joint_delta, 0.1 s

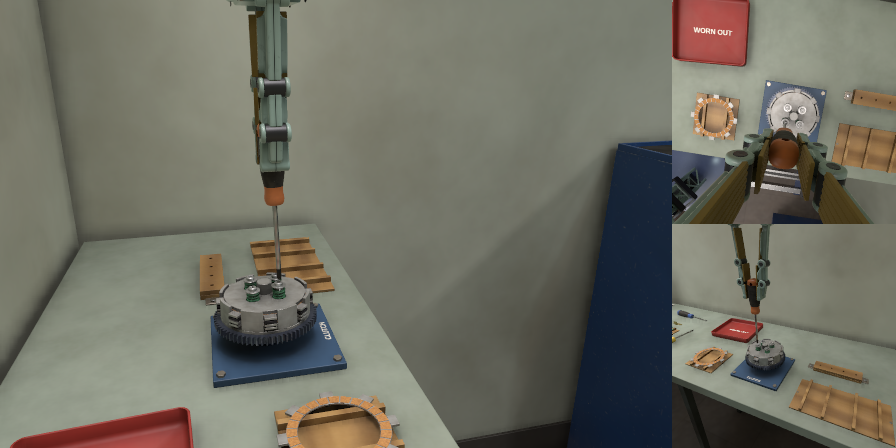R joints 1 30 102 0 47 -42, 774 -10 278, 0 0 -100, 66 -75 0, 31. Torso joints 153. Base. Camera 429 524 395, 42 -85 -32, -90 -44 0

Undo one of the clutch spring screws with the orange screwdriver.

R500501499499499705491 B500500500
